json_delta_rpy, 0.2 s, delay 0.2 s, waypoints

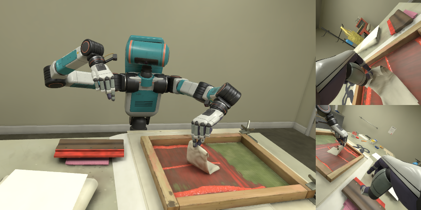R 580 -239 207, 17 21 -96, 96 17 21, 21, tips 15 20 122, 15 75 123, 6 36 87, -9 31 78, -18 33 70. L 793 57 106, 26 -13 -96, -33 92 -21, 0, tips 16 -46 120, 18 -60 122, 7 -33 71, -8 -28 64, -17 -31 56. Camera 1465 -303 504, -90 26 -34, 24 96 10

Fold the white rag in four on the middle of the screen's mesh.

{"right": {"position": {"x": 0.0, "y": -0.7, "z": 0.2}, "rotation": {"roll": -0.1, "pitch": 0.3, "yaw": 0.2}, "thumb": {"thumb_x": 0.1, "thumb_y": 0.0, "thumb_z": 0.0}, "index": {"index_x": -0.1, "index_y": 0.3, "index_z": 0.0}, "middle": {"middle_x": -0.4, "middle_y": 0.4, "middle_z": -0.7}, "ring": {"ring_x": 0.0, "ring_y": -0.1, "ring_z": -0.3}, "little": {"little_x": 0.2, "little_y": 0.2, "little_z": 0.5}}, "left": {"position": {"x": 6.0, "y": -17.6, "z": -15.1}, "rotation": {"roll": -1.6, "pitch": -0.7, "yaw": 0.0}, "thumb": {"thumb_x": 0.4, "thumb_y": -11.7, "thumb_z": -5.7}, "index": {"index_x": 1.0, "index_y": 14.9, "index_z": -4.6}, "middle": {"middle_x": 0.1, "middle_y": 0.2, "middle_z": -1.1}, "ring": {"ring_x": -0.2, "ring_y": -0.1, "ring_z": -1.4}, "little": {"little_x": 0.8, "little_y": 0.8, "little_z": 1.7}}}
